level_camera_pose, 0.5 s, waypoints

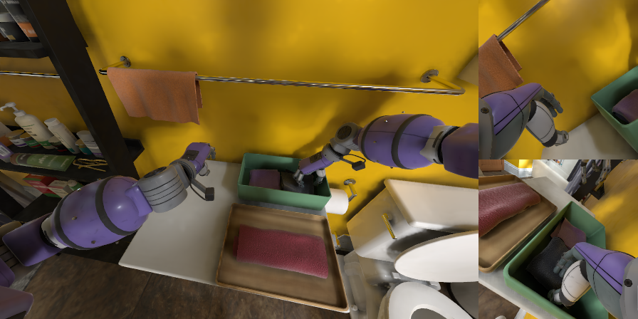R 264 489 367, 21 98 -3, -97 21 15, 34, tips 14 22 124, 23 72 126, 6 71 125, -10 40 66. L -98 373 359, 8 88 48, -14 48 -86, 36, tips 15 -21 124, 23 -73 126, 6 -73 125, -10 -40 66. Base. Head 9 45. Camera 534, 0 70 71, 100 0 0
R566622342521598497403521515034t500500500i500500500m500500500r500500500 L475593340508588548486548414036t500500500i500500500m500500500r500500500 B500500500 E500500

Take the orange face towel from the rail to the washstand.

R562601340505600498407506536036i500501500m500501500 Lt500500501m500501500r500499499 E501500
